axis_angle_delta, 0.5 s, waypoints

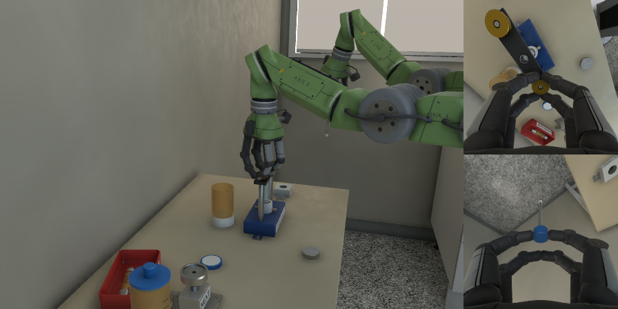R 537 -414 250, 31 -15 -94, 43 90 0, 17, tips 18 -16 131, 18 17 131, -18 5 130, -18 -6 130. L 529 68 158, 1 -2 -100, -94 34 -2, 1, tips 19 8 144, 18 -9 145, -18 -8 144, -18 7 144. Base. Camera 119 941 519, 47 -83 -31, -87 -49 0

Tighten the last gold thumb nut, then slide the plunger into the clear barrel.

right position: 0.0 0.0 0.0; gripper: 0.3; thumb: 0.0 1.3 -0.8; index: -0.4 -2.3 -1.6; middle: 0.0 -2.1 -1.5; ring: 0.0 2.0 -1.5
left position: 0.0 0.0 0.0; rotation: 0.01 -0.02 -1.00 69.3; gripper: 0.0; thumb: 0.0 -0.7 -0.4; index: 0.0 1.5 -0.7; middle: 0.0 1.3 -0.6; ring: 0.0 -1.2 -0.6
base: 0.0 0.0 0.0
